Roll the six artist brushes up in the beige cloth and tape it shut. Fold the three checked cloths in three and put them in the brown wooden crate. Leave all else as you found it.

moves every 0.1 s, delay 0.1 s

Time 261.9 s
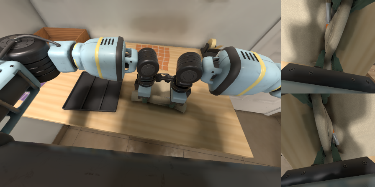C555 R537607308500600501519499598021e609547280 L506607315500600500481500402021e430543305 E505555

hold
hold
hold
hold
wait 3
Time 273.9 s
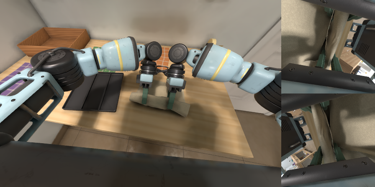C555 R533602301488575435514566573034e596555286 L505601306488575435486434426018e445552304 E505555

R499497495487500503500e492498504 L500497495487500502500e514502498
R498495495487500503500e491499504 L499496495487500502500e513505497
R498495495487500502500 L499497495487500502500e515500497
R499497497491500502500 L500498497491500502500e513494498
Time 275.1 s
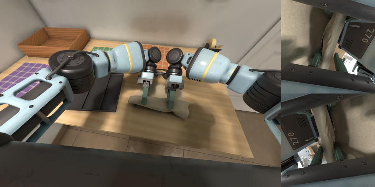C555 R532600298484553417510585552033e591557288 L504599303484553417490415448040e454552303 E505555

R500500500 L500501499500500499508
L500501500506500498500
L500501501513500498508
L500500502517500497500
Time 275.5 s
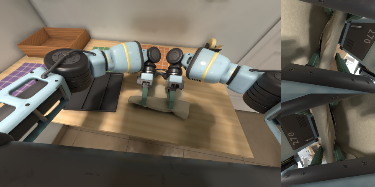C555 R532600298484553417510585552033e591557288 L504600303485561422489421440056e450549304 E505555

L501501502518500497508e480478503
L501501502517500497500
L500501502517500497500
L500501502517499496500
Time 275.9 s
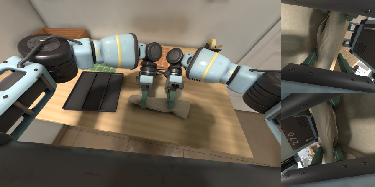C555 R532600298484553417510585552033e591557288 L504601303489579440485439422064e442541305 E505555

L500500501517499496500e484478500
L501500501517500497500
L501500502517500497500
L501500502517500497500
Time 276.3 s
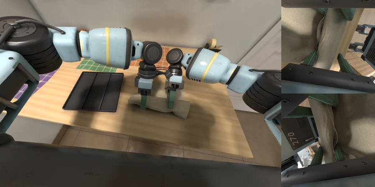C555 R532600298484553417510585552033e591557288 L505601304494593463483462409064e436533305 E505555

L500500502517500497500
L500500501517500497500
L500500502517500497500
L500500502517500497500
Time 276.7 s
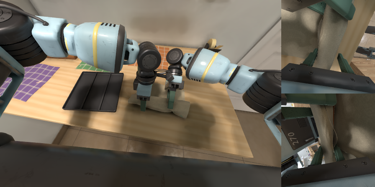C555 R532600298484553417510585552033e591557288 L505601305498599488482488402064e432526304 E505555

L500500502517500497500e498482496
L500500502517500497500
L501500501517500497500
L501500501517500497500
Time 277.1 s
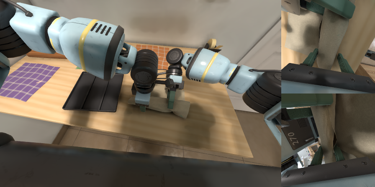C555 R532600298484553417510585552033e591557288 L505601306503599514482514403064e431520302 E505555

L500499501517500497500
L500499501517500497500e507489497
L500500501517500497500
L501500502517499497500
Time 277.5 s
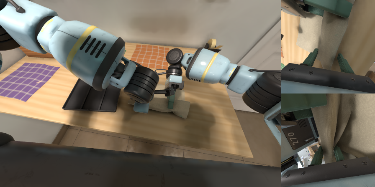C555 R532600298484553417510585552033e591557288 L505601306507592539483539410064e434515301 E505555

L500499502517499497496
L500499501517500497500e515496499
L500500501517500497497
L500499501517500497500
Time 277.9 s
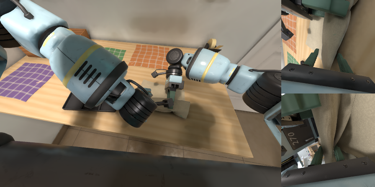C555 R532600298484553417510585552033e591557288 L505601307511579561486562423057e441514301 E505555

L500499501517500497497
L500499501517500498500
L501499501516499498500
L501499501511500498500
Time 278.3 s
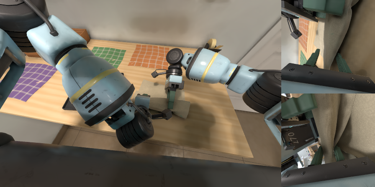C555 R532600298484553417510585552033e591557288 L505600307514561578489579440054e450518301 E505555

hold
hold
hold
hold
L500500500500500500497
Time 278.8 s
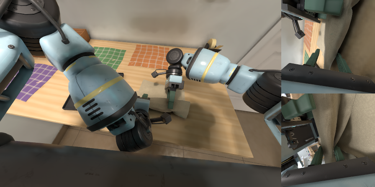C555 R532600298484553417510585552033e591557288 L505600308515557580489582444054e451519301 E505555

L499499501
L499499501500500500497
hold
L500500500500500500497
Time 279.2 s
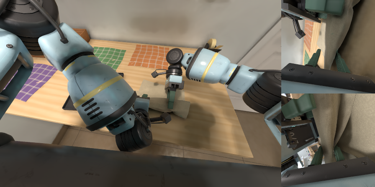C555 R532600298484553417510585552033e591557288 L505600308515557580489582444048e451519301 E505555

hold
L500500500500500500497
hold
L500500500500500500497
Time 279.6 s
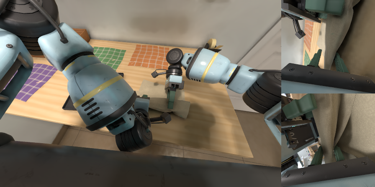C555 R532600298484553417510585552033e591557288 L505600308515557580489582444042e451519301 E505555

hold
L500500500500500500497
hold
L500500500500500500497
